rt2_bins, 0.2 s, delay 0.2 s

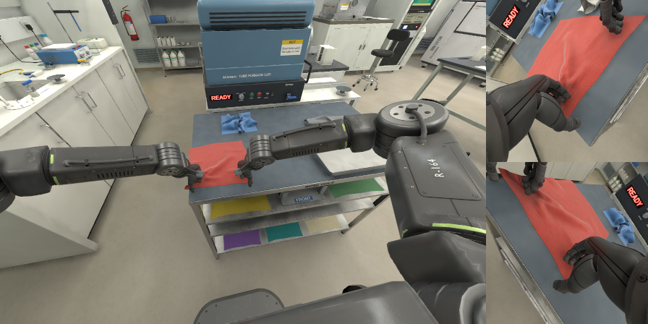R 496 -99 18, -19 -6 -98, 93 30 -20, 40, tips 12 13 105, 17 66 105, 3 66 105, -10 67 102, -23 68 92. L 509 87 18, -19 6 -98, -93 31 20, 41, tips 12 -13 105, 17 -67 105, 3 -66 105, -10 -66 102, -23 -68 92. Base. Camera 132 -15 504, 68 -13 -72, -19 -98 0

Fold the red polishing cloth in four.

0 121 128 128 128 128 128 129 128 128 128 128 128 128 128 128 128 128 128 128 128 128 128 120 129 128 128 128 128 131 128 128 128 128 129 128 128 128 128 128 128 128 128 128 128 128 128 128
